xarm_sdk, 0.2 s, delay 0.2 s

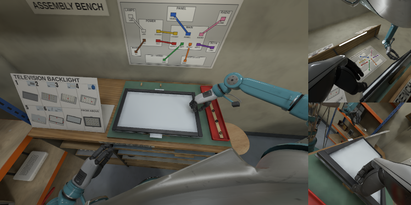R 379 -376 81, 0 0 -100, 39 92 0, 12, tips 15 32 124, 21 58 125, 4 59 125. L 302 97 112, 56 -66 -50, -33 38 -87, 18, tips 15 -31 124, 21 -64 125, 4 -63 125. Base. Head -20 52. Camera 115 -26 613, 58 -21 -79, -34 -94 0
right.set_servo_cartesian([378.6, -376.0, 81.5, -179.9, -0.1, 157.1])
right.set_gripper_position(106)
right.move_thumb(15.3, 31.9, 124.2)
right.move_index(21.2, 58.3, 125.1)
right.move_middle(3.8, 59.4, 125.2)
left.set_servo_cartesian([302.1, 97.2, 111.6, -120.0, -0.2, -139.8])
left.set_gripper_position(156)
left.move_thumb(14.7, -30.6, 124.2)
left.move_index(20.6, -63.7, 125.1)
left.move_middle(3.6, -62.9, 125.5)
base.move(0.0, 0.0, 0.0)
head.move(-19.9, 51.9)

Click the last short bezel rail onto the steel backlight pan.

right.set_servo_cartesian([378.6, -376.0, 81.8, -179.9, -0.1, 157.1])
right.set_gripper_position(0)
right.move_thumb(15.3, 37.9, 124.2)
right.move_index(21.2, 50.3, 125.6)
right.move_middle(3.8, 50.7, 125.5)
left.set_gripper_position(153)
left.move_thumb(14.8, -30.9, 124.3)
left.move_index(20.6, -63.6, 125.1)
left.move_middle(3.6, -62.8, 125.5)
base.move(0.1, 0.1, 0.0)
head.move(-19.8, 51.9)
